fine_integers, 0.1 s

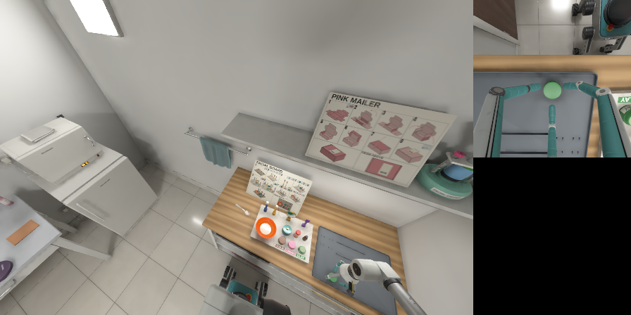R 341 -462 40, 0 -1 -100, 57 82 -1, 55, tips 0 -34 199, 29 17 199, -29 17 199. Base. Camera 52 16 1165, 62 25 -74, 36 -93 -1
34053,-46197,4039,9450,29953,-90,5477,0,-3415,19936,2915,1661,19930,-2913,1686,19946,0,0,0

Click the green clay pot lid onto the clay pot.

34025,-46006,2503,9470,30015,27,5511,0,-3482,19947,2932,1655,19918,-2913,1674,19914,11,11,0
